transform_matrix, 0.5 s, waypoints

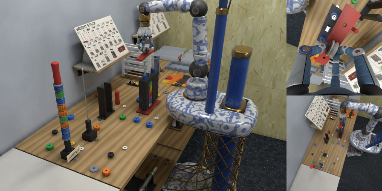R 421 -21 407, 1 0 -100, 100 1 1, 14, tips 0 -22 147, 6 10 141, -5 10 142. Base. Camera -309 1477 955, 39 -79 -46, -90 -44 0
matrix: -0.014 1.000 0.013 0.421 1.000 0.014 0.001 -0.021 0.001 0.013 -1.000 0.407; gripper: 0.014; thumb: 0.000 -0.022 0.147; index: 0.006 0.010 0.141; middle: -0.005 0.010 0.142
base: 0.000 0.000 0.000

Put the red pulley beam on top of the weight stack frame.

matrix: -0.013 1.000 0.010 0.420 1.000 0.013 -0.002 -0.021 -0.002 0.010 -1.000 0.405; gripper: 0.000; thumb: 0.000 0.003 0.134; index: -0.007 -0.005 0.129; middle: 0.009 -0.004 0.130
